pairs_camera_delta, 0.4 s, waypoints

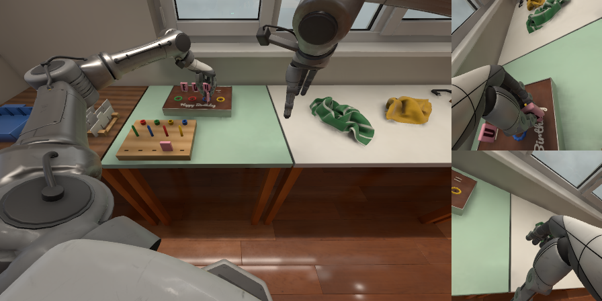R 172 -135 443, 0 67 74, 43 -67 61, 104, tips 9 -10 133, 25 112 135, 7 113 135, -11 113 131. L -84 -257 741, 0 68 74, -93 27 -25, 7, tips 17 -38 134, 26 -61 135, 6 -61 135, -11 -47 60. Base. Camera 486, 0 -67 -74

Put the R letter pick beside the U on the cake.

R: position x=+0 y=+0 z=+0 rotation rx=-0.1 ry=+0.0 rz=+0.0 | L: position x=+17 y=-41 z=+37 rotation rx=+0.4 ry=-17.1 rz=-18.6 grip=-7 thumb thumb_x=-1 thumb_y=-15 thumb_z=-5 index index_x=-2 index_y=+8 index_z=-3 middle middle_x=+0 middle_y=+7 middle_z=-3 ring ring_x=+0 ring_y=+0 ring_z=+0 | base forward=+0 left=+0 turn_left=+0.0
